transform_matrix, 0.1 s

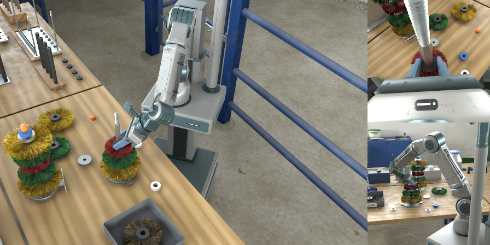R 563 -50 969, 11 -70 -71, -99 -16 1, 42. Base. Camera 1478 436 1944, -73 -20 -65, -30 95 5
matrix: 0.120 -0.987 0.107 0.563 -0.700 -0.161 -0.696 -0.050 0.704 0.009 -0.710 0.969; gripper: 0.042
base: 0.000 0.000 0.000

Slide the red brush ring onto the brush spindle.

matrix: 0.120 -0.987 0.107 0.563 -0.700 -0.161 -0.696 -0.050 0.704 0.009 -0.710 0.968; gripper: 0.059
